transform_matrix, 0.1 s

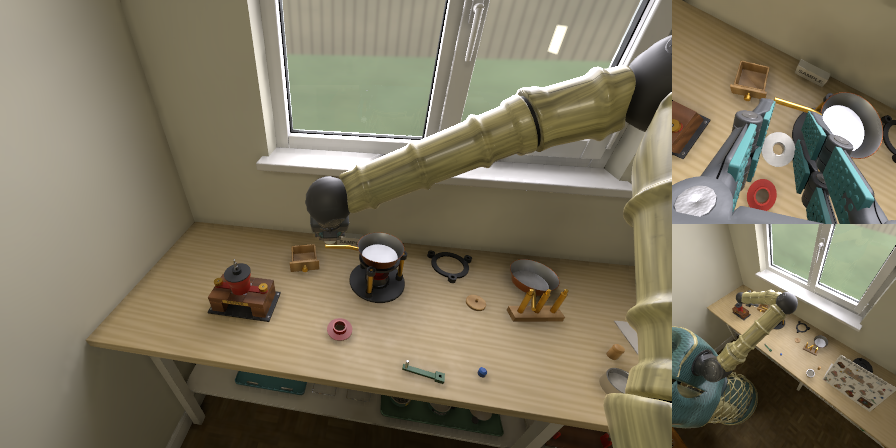R 748 -112 314, 64 -10 -76, -14 -99 1, 30. Base. Camera 137 -17 781, 79 -15 -59, -18 -98 0
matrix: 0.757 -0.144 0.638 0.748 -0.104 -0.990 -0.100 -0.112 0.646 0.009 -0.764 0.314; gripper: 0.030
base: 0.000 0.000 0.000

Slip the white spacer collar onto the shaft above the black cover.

matrix: 0.763 -0.013 0.646 0.759 -0.010 -1.000 -0.009 -0.060 0.646 0.000 -0.763 0.298; gripper: 0.022
